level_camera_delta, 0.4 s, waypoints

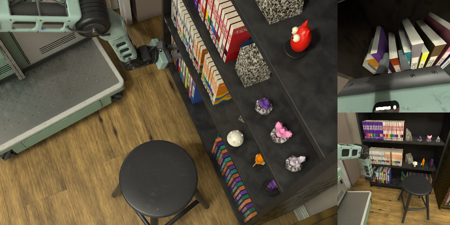R 58 1370 845, 87 36 35, 38 0 -93, 27. Camera 1610, 0 92 39, 100 0 0

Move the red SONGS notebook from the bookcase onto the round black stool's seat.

R502511501500500500501
